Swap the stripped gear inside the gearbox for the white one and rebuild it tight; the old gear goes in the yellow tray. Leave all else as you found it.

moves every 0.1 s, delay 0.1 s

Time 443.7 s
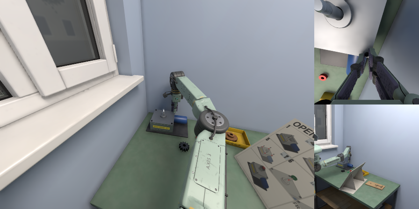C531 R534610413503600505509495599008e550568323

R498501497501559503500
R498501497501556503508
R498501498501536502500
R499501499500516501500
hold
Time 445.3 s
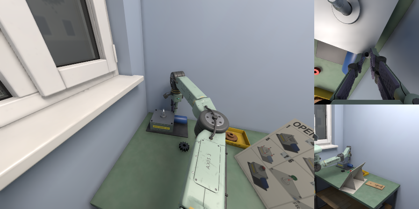C531 R534610413502600505481495598017e550568323

R498500503499442497500
R498500502499446497491
R499500501500464498500
R500500500500484499500
hold
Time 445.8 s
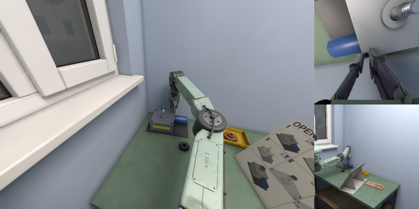C531 R533610414502600506410499543010e548568323

R500500500
R500500500500500500500
hold
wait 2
R501500499500523501500
R502501498501546503500
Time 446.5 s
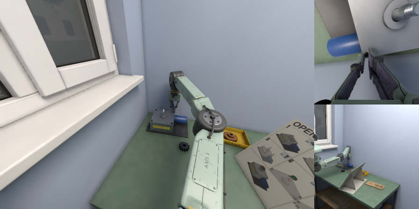C531 R533610414502600506410499544008e548568323

R502501498501557503500
R502501497501559503500
R501501497501557503500e503502500
R501501497501557503500
R500501497501557503500
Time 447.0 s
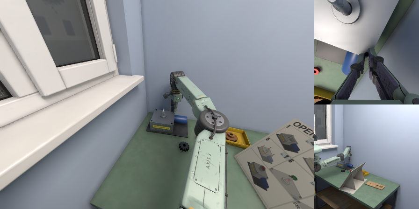C531 R534610413502600505481495598008e550568323

R499501497501558503500
R498501497501558504500
R498501497501555503508
R499500498501536502500
R499500499500516501500
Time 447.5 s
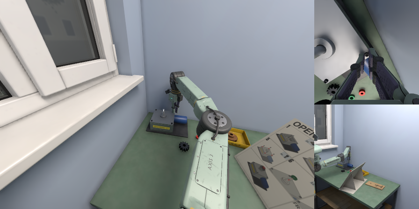C531 R534610411502600505573495568009e551567322

hold
hold
hold
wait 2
R501494500
R501486499500501500508
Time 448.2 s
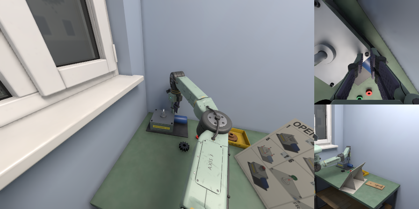C531 R533610411502600505582496557017e551567322

R505479494500503500500
R509476488501506501500
R515473481501511502500
R518470475501515502500
R521468472501518502500e526489478
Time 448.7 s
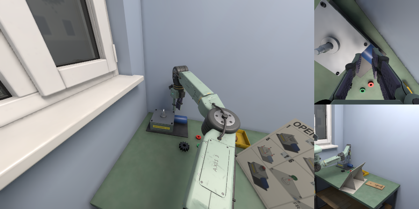C531 R537600407501600506587496550025e555562318

R522469471500518503500e524489477
R522470471500518503500e522488476
R522471470501518502500
R522471469501518502500
R523472469501518503500
